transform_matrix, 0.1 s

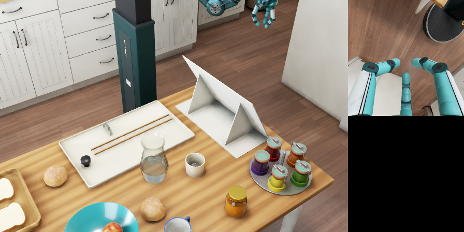R 372 -397 288, 0 0 -100, 4 100 0, 30, tips 0 -23 153, 20 12 152, -20 12 153. Base. Camera -943 -1565 1155, 43 63 -65, 83 -56 0
matrix: -0.999 0.044 -0.001 0.372 0.044 0.999 0.002 -0.397 0.001 0.002 -1.000 0.288; gripper: 0.030; thumb: 0.000 -0.023 0.153; index: 0.020 0.012 0.152; middle: -0.020 0.012 0.153
base: 0.000 0.000 0.000

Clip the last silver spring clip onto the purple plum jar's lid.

matrix: -0.999 0.044 -0.002 0.372 0.044 0.999 0.004 -0.398 0.002 0.004 -1.000 0.287; index: 0.020 0.011 0.152; middle: -0.021 0.012 0.153
base: -0.023 -0.001 0.047
